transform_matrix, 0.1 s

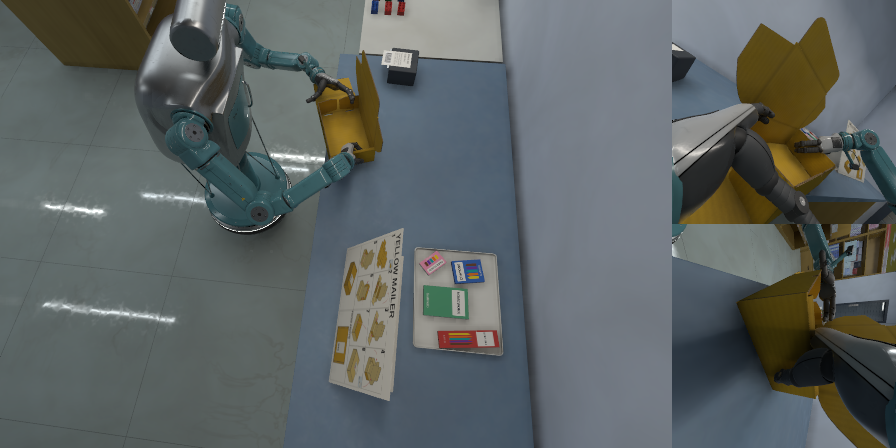R 616 -99 812, 58 20 -79, -32 95 1, 7, tips 15 49 124, 21 71 124, 4 71 124. L 473 102 866, 6 -99 -10, -99 -5 -11, 96, tips 15 36 106, 21 -130 107, 4 -130 109. Base. Camera 646 -768 1920, -7 35 -93, 99 13 -3
right matrix: -0.747 -0.317 0.584 0.616 -0.246 0.948 0.200 -0.099 -0.617 0.006 -0.787 0.812; gripper: 0.007; thumb: 0.015 0.049 0.124; index: 0.021 0.071 0.124; middle: 0.004 0.071 0.124
left matrix: -0.104 -0.993 0.058 0.473 -0.101 -0.047 -0.994 0.102 0.990 -0.109 -0.095 0.866; gripper: 0.096; thumb: 0.015 0.036 0.106; index: 0.021 -0.130 0.107; middle: 0.004 -0.130 0.109
base: 0.000 0.000 0.000

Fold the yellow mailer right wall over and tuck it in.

right matrix: -0.744 -0.328 0.582 0.614 -0.255 0.945 0.205 -0.097 -0.618 0.004 -0.786 0.802; gripper: 0.000; thumb: 0.016 0.055 0.122; index: 0.022 0.071 0.124; middle: 0.004 0.068 0.124
left matrix: -0.103 -0.993 0.057 0.474 -0.101 -0.047 -0.994 0.102 0.990 -0.108 -0.095 0.866; thumb: 0.014 0.036 0.107; index: 0.022 -0.131 0.106; middle: 0.003 -0.130 0.109
